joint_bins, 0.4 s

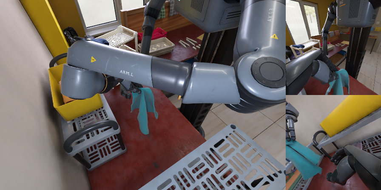R joints 10 38 -67 90 5 15 104, 401 42 199, -23 93 -29, 97 21 -9, 36, tips 17 21 123, 26 73 125, 6 73 124, -15 73 121. L joints 42 56 -42 96 121 -105 -51, 412 192 382, -56 13 -81, 34 94 -8, 0, tips 17 -35 124, 24 -52 125, 6 -51 124, -13 -48 121. Torso joints 871. Base. Camera 500 534 743, -19 -63 -75, -94 33 -3

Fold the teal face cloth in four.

127 127 129 127 129 128 127 96 128 128 128 128 128 128 128 128 128 128 128 128 108 148 142 150 123 166 143 0 128 128 128 128 128 128 128 128 128 128 128 128 128 128 128 128
